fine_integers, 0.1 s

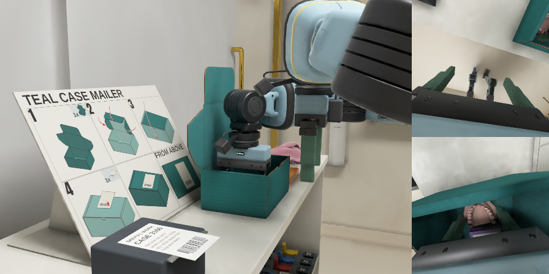R 619 -52 18, 0 -1 -100, 100 -6 0, 67. L 460 109 140, 0 0 -100, 0 -100 0, 110. Base. Camera 399 792 295, 34 -93 -16, -94 -34 0
61886,-5185,1829,22746,21516,-73,6725,45953,10853,14035,31414,14,2,11000,0,0,0

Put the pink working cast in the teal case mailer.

61886,-5184,1731,22742,21511,-70,7939,45971,10862,14027,31413,14,-2,11000,1,1,0
